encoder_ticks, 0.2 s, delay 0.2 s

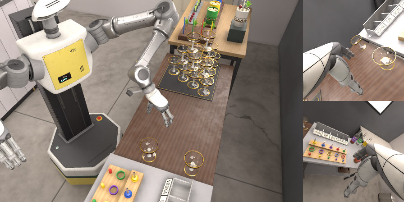R joints 74 108 -46 107 -79 76 -156, 495 -417 402, 0 0 -100, 100 0 0, 104, tips 9 -10 133, 25 112 135, 7 113 135, -11 113 131. L joints 105 58 -109 128 55 -67 110, 618 136 177, -1 1 -100, -99 -14 1, 101, tips 9 8 134, 26 -110 135, 7 -110 136, -11 -44 72. Torso joints 587. Base. Camera 1100 -405 1043, -48 50 -72, 72 69 0
2891,3274,1520,3263,1146,2912,277,104,9,-10,133,25,112,135,7,113,135,-11,113,131,3240,2713,810,3502,2672,1284,3305,101,9,8,134,26,-110,135,7,-110,136,-11,-44,72,587,0,0,2048

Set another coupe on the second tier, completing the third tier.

2891,3275,1520,3264,1147,2912,277,104,9,-10,133,25,112,135,7,113,135,-11,113,131,3216,2541,829,3370,2693,1259,3375,101,9,7,134,26,-109,135,7,-110,136,-11,-44,71,587,0,0,2048
